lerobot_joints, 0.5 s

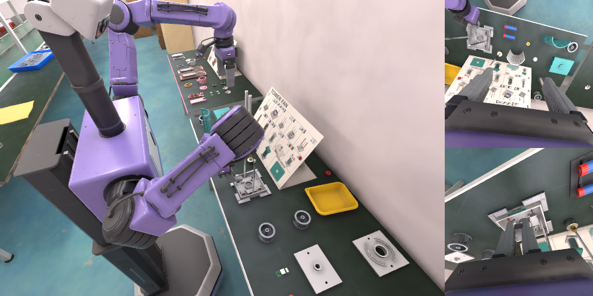R joints 121 -3 51 116 69 64 -67, 382 11 89, 33 -10 -94, 27 96 0, 16. L joints 170 25 22 98 3 -99 54, 457 236 421, 0 0 -100, 0 100 0, 94. Torso joints 726. Base. Camera 202 -530 812, 19 70 -69, 94 -33 -7
{"right_j1.pos": 120.7, "right_j2.pos": -3.2, "right_j3.pos": 51.2, "right_j4.pos": 115.7, "right_j5.pos": 68.8, "right_j6.pos": 63.9, "right_j7.pos": -67.3, "right_grip.pos": 17, "left_j1.pos": 169.7, "left_j2.pos": 25.3, "left_j3.pos": 22.4, "left_j4.pos": 98.3, "left_j5.pos": 2.8, "left_j6.pos": -98.9, "left_j7.pos": 54.3, "left_grip.pos": 100, "t1.pos": 725.5, "forward.pos": 0.0, "left.pos": 0.0, "turn_left.pos": 0.0}

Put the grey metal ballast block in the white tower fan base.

{"right_j1.pos": 114.3, "right_j2.pos": -5.2, "right_j3.pos": 46.3, "right_j4.pos": 106.1, "right_j5.pos": 65.7, "right_j6.pos": 55.0, "right_j7.pos": -79.2, "right_grip.pos": 0, "left_j1.pos": 169.8, "left_j2.pos": 25.3, "left_j3.pos": 22.4, "left_j4.pos": 98.4, "left_j5.pos": 2.8, "left_j6.pos": -98.9, "left_j7.pos": 54.3, "left_grip.pos": 100, "t1.pos": 725.6, "forward.pos": 0.0, "left.pos": 0.0, "turn_left.pos": 0.0}
